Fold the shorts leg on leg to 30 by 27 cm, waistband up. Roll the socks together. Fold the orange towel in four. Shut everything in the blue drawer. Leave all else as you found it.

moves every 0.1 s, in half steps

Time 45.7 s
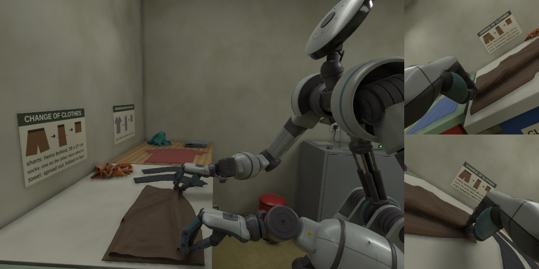C509 R477602499435576504424435506000t521543653i530562655m504558653e607590583 L497601391435576504576565495000t522452653i530441654m508436655e655595342

R518510499500500508500e522502504 L522518498500500506500
Re511500503 L515512500
R504502501
hold
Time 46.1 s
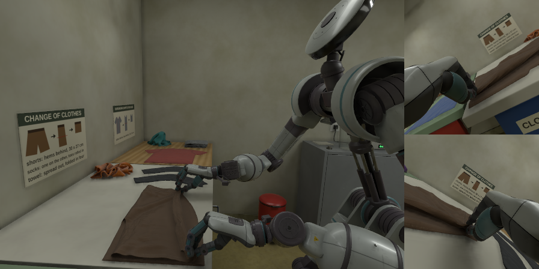C509 R479603499433574504426433505000t521543653i530562655m504558653e610591583 L500603391433574504574567495000t522452653i530441654m508436655e661596346

hold
hold
Rt504530488i499479490m502494496 L502498499t503471487i499518491m499510494
R502498501t502514495i500497497m500508499 L502496499t501490495i500497500m498497498
R504498501t500495500i500517500m501516500 L502496499t500512500i500483501m499482500
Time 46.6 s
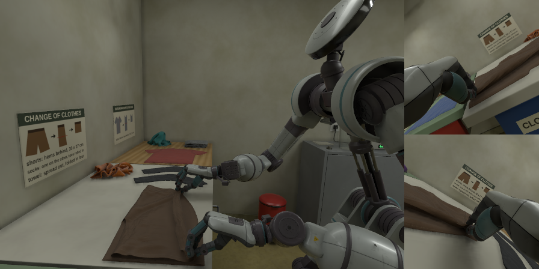C509 R479603499433574504426433505000t521543652i530563655m505560653e610591583 L500603391433574504574567495000t521451652i529439654m506436654e661596346

R504498501502500499500t500487501i500523500m500521501 L504496499t500520502i501478502m500484500
R504498499t500484501i500522499m502520501 L506496498t501521502i500480501m500481501
R504496499t500489501i500513500m501514501 L504496499t500511501i500487500m500491501
R506496498i500503500 L504496499m500495500
